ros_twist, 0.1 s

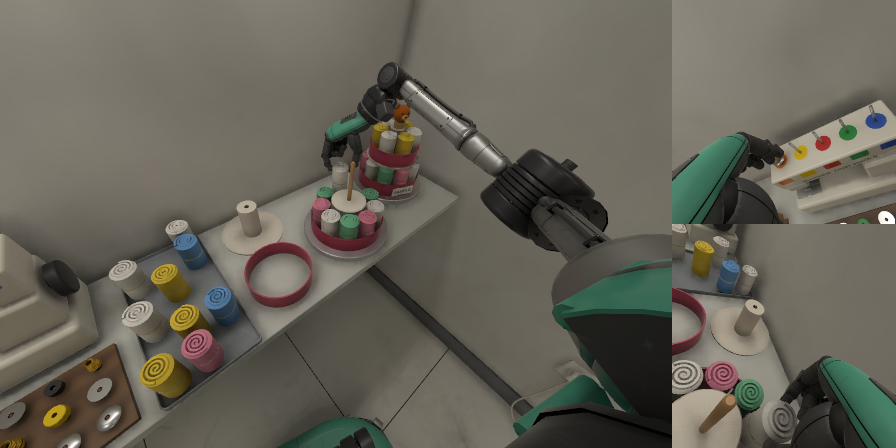R 625 -282 154, -6 0 -100, 52 85 -3, 23, tips 15 19 124, 15 72 125, 7 44 69, -10 41 61, -21 40 56. L 353 418 339, 1 0 -100, -86 -51 -1, 96, tips 15 12 123, 21 -106 124, 4 -106 125, -13 -107 122, -28 -104 102. Base. Head -24 39. Camera 135 -35 512, 62 -32 -72, -40 -91 5

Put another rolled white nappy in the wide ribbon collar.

right_twist: {linear: {x: 0.001, y: -0.005, z: -0.081}, angular: {x: 0.00, y: 0.00, z: 0.00}}
right_gripper: {position: 0.008}
right_thumb: {thumb_x: 0.000, thumb_y: 0.000, thumb_z: 0.000}
right_index: {index_x: 0.000, index_y: 0.000, index_z: 0.000}
right_middle: {middle_x: 0.000, middle_y: 0.000, middle_z: 0.000}
right_ring: {ring_x: 0.000, ring_y: 0.000, ring_z: 0.000}
right_little: {little_x: 0.000, little_y: 0.000, little_z: 0.000}
left_twist: {linear: {x: 0.000, y: 0.000, z: 0.000}, angular: {x: 0.00, y: 0.00, z: 0.00}}
left_gripper: {position: 0.096}
left_thumb: {thumb_x: 0.000, thumb_y: 0.000, thumb_z: 0.000}
left_index: {index_x: 0.000, index_y: 0.000, index_z: 0.000}
left_middle: {middle_x: 0.000, middle_y: 0.000, middle_z: 0.000}
left_ring: {ring_x: 0.000, ring_y: 0.000, ring_z: 0.000}
left_little: {little_x: 0.000, little_y: 0.000, little_z: 0.000}
cmd_vel: {linear: {x: 0.000, y: 0.000}, angular: {z: 0.00}}
head: {pan: 0.00, tilt: 0.00}
